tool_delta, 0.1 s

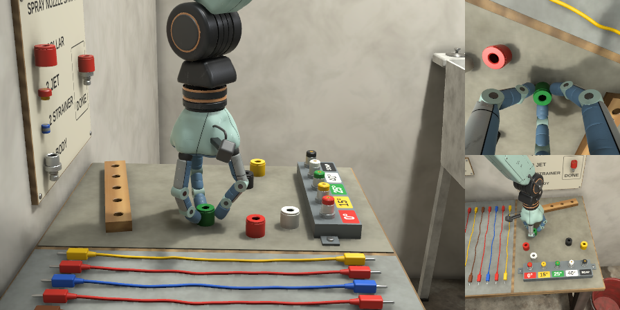R -33 350 774, 1 100 0, -98 1 18, 26, tips 0 -21 147, 18 10 147, -18 10 147. Camera 373, 1 33 94, 100 -2 0

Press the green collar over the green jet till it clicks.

R500500499500500500483t500503500i496498500m504498500
